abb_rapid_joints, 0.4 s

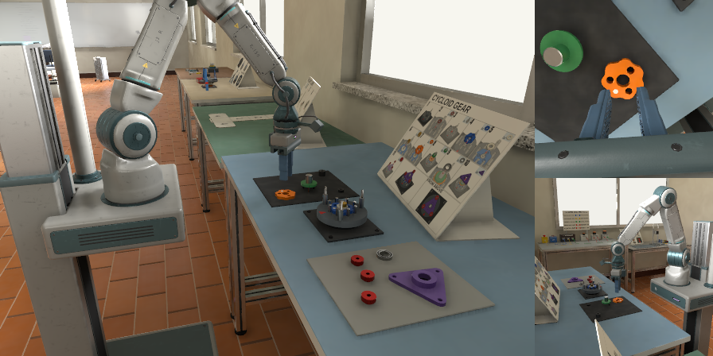R joints -26 23 -32 125 20 37 18, 459 -12 71, 0 0 -100, -62 -78 0, 26. Torso joints 487. Base. Camera 150 -957 441, 24 90 -36, 96 -26 -1
MoveAbsJ [-26.2,23.4,-32.5,124.8,20.3,36.9,18.1], vmax, fine, tool0;
g_MoveTo 25.9;
Set_torso [486.7];
Set_base [0.0,0.0,0.0];

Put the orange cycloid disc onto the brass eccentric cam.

MoveAbsJ [-25.6,24.4,-31.7,125.0,21.2,35.7,17.4], vmax, fine, tool0;
g_MoveTo 65.9;
